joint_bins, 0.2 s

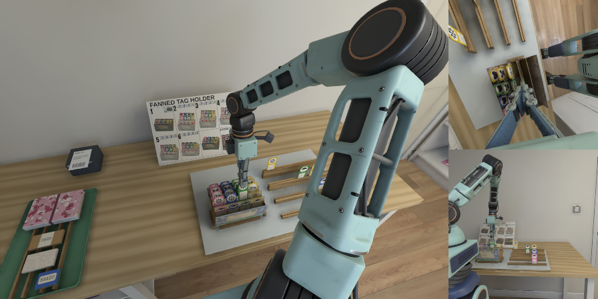R joints 48 41 51 113 -36 60 -67, 408 -63 187, -23 1 -97, -97 0 23, 0. Torso joints 444. Base. Head -15 45. Camera -2 114 783, 68 -18 -71, -26 -97 0

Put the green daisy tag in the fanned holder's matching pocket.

126 135 123 134 119 118 135 0 128 128 128 128 128 128
